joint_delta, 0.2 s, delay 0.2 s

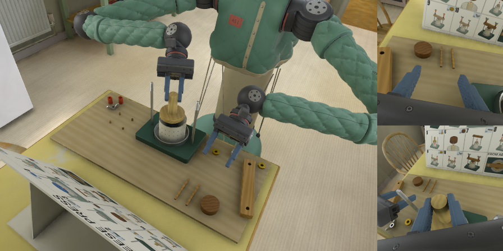R joints 72 40 -69 130 -145 71 58, 721 1 195, 75 42 -51, 49 -87 0, 28. L joints 67 55 -76 129 -158 74 74, 761 188 84, 84 -6 -53, -7 -100 0, 68. Torso joints 550. Base. Camera 1281 328 704, -65 -31 -69, -50 86 9

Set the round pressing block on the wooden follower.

R496499498505492507506494 L506489508392512435468500 B500500500
